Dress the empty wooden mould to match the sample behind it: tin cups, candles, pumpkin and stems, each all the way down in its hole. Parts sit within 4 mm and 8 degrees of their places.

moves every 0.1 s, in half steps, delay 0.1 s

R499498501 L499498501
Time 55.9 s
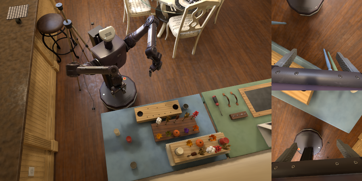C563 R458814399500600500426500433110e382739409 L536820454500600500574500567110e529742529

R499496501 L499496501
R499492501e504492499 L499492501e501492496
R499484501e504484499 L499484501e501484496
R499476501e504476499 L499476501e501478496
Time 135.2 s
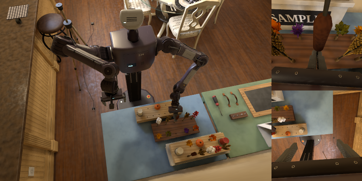C563 R462732342500600500402500481110e402657389 L578847346507567426400500490003e615747436

L497448503500504500500
L489446508500506500500
L467444524500516500500
L444444541500528500500
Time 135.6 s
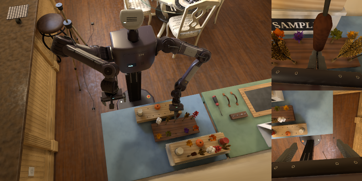C563 R462732342500600500402500481110e402657389 L574835349502567426400500497003e618740440

L429448547499536501500
L422454549499538501500
L419468537500538500500
L416482523500538500500
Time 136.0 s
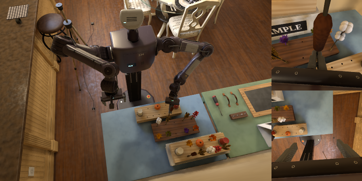C563 R462732342500600500402500481110e402657389 L558825358482567428403500525003e620733446

L411492509500538500500
L407500502500538500500
L402506498500538500500e491532453
L398510496500538500500
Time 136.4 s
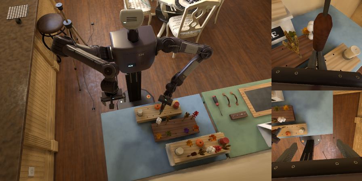C563 R462732342500600500402500481110e402657389 L538825359462567436414500552003e619738440

L398512493500538500500
L404514496500536500500
L428518498500530500500
L455518500500522500500
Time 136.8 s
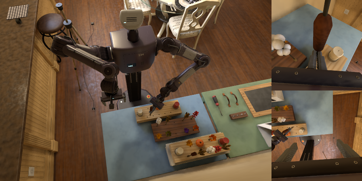C563 R462732342500600500402500481110e402657389 L517830358445567449432500574003e614747428

L479510501
hold
L500500503500500500500
hold
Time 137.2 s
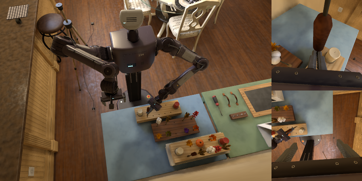C563 R462732342500600500402500481110e402657390 L515830358444567451435500576003e613748426

L499500501
L499508501
L500514503
L500516503
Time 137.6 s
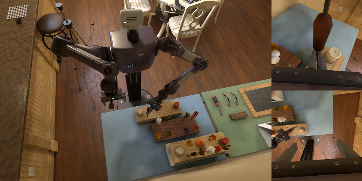C563 R462732342500600500402500481110e402657389 L516833358444567451435500576003e612749426

L500518503
L500524503
L499528501
L499530501
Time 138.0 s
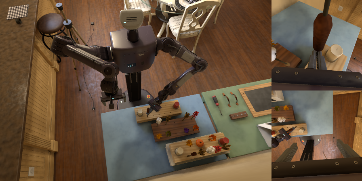C563 R462732342500600500402500481110e402657389 L516838358444567451435500576003e611751425

L499528501
L500516503
L500504503
hold
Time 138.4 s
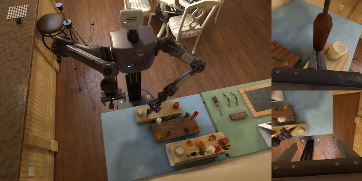C563 R462732342500600500402500481110e402657389 L516842358444567451435500576003e609753425

hold
L499500501500500500518
hold
hold
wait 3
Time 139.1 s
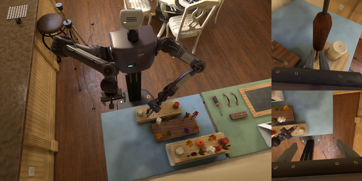C563 R462732342500600500402500481110e402657389 L516842358444567451435500576021e609753424

hold
hold
hold
hold
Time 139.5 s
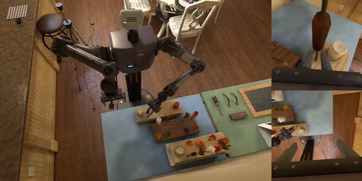C563 R462732342500600500402500481110e402657389 L515842358444567451435500576021e609753424

L513484513
L525468523500500500505
L535460530500498500500
L542462531499494501500
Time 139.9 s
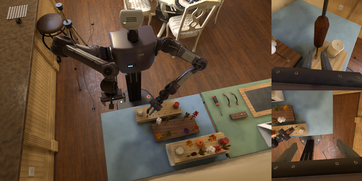C563 R462732342500600500402500481110e402657389 L522835363444567450434500575021e614748430

L565476529496484504500
L585492523494474506500
L595506511493466507500
L595516497491464506500
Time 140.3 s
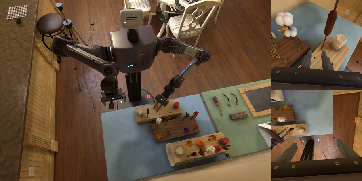C563 R462732342500600500402500481110e402657389 L538834366452563439421500562026e618740441

L585524481493464504500
L571528467494462503500
L558530454496462501500e489532480
L549532450497464500500e485538473
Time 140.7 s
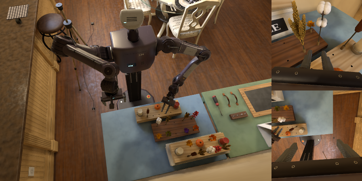C563 R462732342500600500402500481110e402657389 L556841357472559424406500535026e617743441

L532530455497470500500e482540473
L516526465497480500500
L504514482499490499500
L500502497
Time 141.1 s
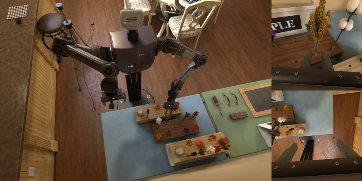C563 R462732342500600500402500481110e402657390 L559846351481557420403500522026e614750437

hold
hold
L497506491
L495514480
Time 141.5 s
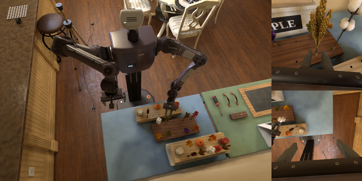C563 R462732342500600500402500481110e402657390 L559847349482558420403500522026e613751437

L492518472
L492520469500498500500
L492520472
L493516479
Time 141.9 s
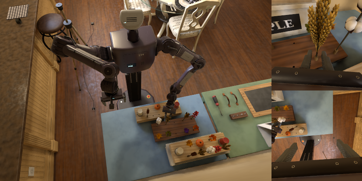C563 R462732342500600500402500481110e402657389 L558851343482558420402500521026e610756432

L496508490
hold
hold
L500498503500500500474
hold
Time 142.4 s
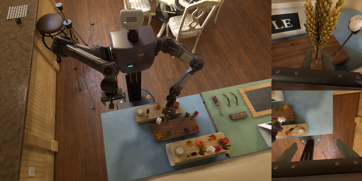C563 R462732342500600500402500481110e402657390 L557852342482558420402500521026e609757431

hold
hold
hold
hold
hold
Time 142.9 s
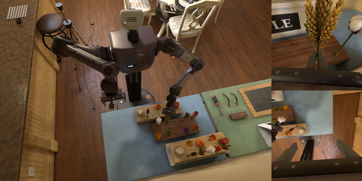C563 R462732342500600500402500481110e402657390 L557852342482558420402500521003e609757431

hold
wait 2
L499482501
L499462501
L499450501
